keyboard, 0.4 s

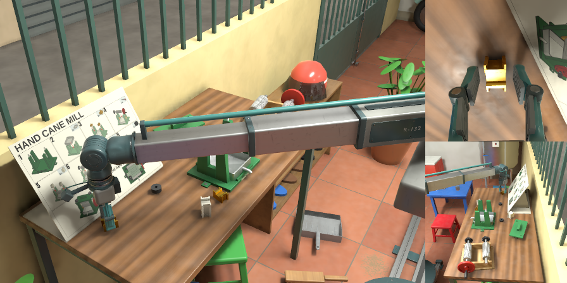R -299 852 895, 0 100 -1, -45 0 89, 44. Camera 883, 0 55 84, 100 0 0

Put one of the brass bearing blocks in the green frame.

> f1
